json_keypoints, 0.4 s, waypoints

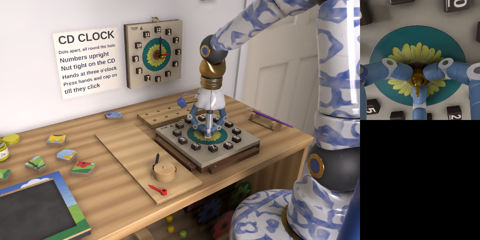R 432 17 31, 0 1 -100, 79 -62 -1, 16, tips 0 -19 132, 14 5 132, -13 7 132. Base. Camera -166 559 489, 71 -53 -46, -58 -81 3
{"arm": {"points": [431.6, 15.9, 150.7, 417.6, 28.1, 30.8, 445.8, 6.0, 30.6], "thumb": [0.0, -18.6, 132.0], "index": [13.5, 5.3, 132.1], "middle": [-12.9, 6.8, 132.1]}, "base": [0.0, 0.0, 0.000]}

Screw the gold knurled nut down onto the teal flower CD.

{"arm": {"points": [431.1, 13.9, 151.3, 431.0, 24.9, 31.4, 431.2, 3.8, 31.3], "thumb": [0.0, -14.6, 129.8], "index": [5.7, 3.9, 127.2], "middle": [-6.6, 3.5, 127.5]}, "base": [0.0, 0.1, 0.000]}
